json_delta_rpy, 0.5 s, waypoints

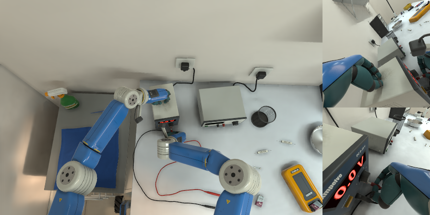R 612 -162 774, 41 34 -84, 8 -94 -34, 0, tips 17 36 106, 19 55 108, 7 45 62. L 724 -120 917, 8 -16 -98, -39 90 -18, 8, tips 15 -36 124, 21 -58 125, 4 -58 126. Base. Camera 377 -113 1893, 31 0 -95, -3 -100 -1

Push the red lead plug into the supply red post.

{"right": {"position": {"x": 20.5, "y": 3.0, "z": -1.1}, "rotation": {"roll": 0.0, "pitch": -0.3, "yaw": -0.7}, "thumb": {"thumb_x": 5.0, "thumb_y": 25.3, "thumb_z": -18.5}, "index": {"index_x": 6.0, "index_y": -24.2, "index_z": -21.1}, "middle": {"middle_x": 0.0, "middle_y": 0.5, "middle_z": -0.3}}, "left": {"position": {"x": 0.5, "y": 0.1, "z": -13.0}, "rotation": {"roll": 0.1, "pitch": 0.6, "yaw": 0.0}, "grip": 0.19, "thumb": {"thumb_x": 3.5, "thumb_y": 10.7, "thumb_z": 2.0}, "index": {"index_x": 0.1, "index_y": 0.0, "index_z": 0.0}, "middle": {"middle_x": 0.0, "middle_y": 0.0, "middle_z": -0.9}}, "base": {"forward": 0.2, "left": 0.0, "turn_left": 0.0}}
